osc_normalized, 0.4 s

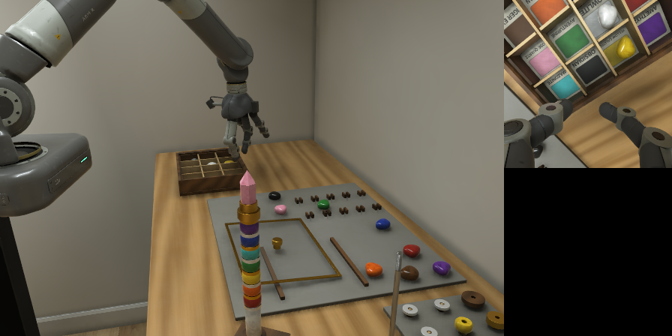R 486 458 103, 1 3 -100, 42 91 3, 33, tips 0 -32 177, 30 125 156, 0 25 177, -30 126 156. Base. Camera 555 -752 486, -3 94 -35, 100 2 -3

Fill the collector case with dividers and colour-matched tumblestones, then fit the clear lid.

[0.293, -0.512, -0.006, -0.011, 0.000, 0.208, 0.58, 0.000, 0.000, 0.000, 0.000, 0.000, 0.000, 0.000, 0.000, 0.000, 0.000, -0.007, 0.007, 0.000, 0.000, 0.000]
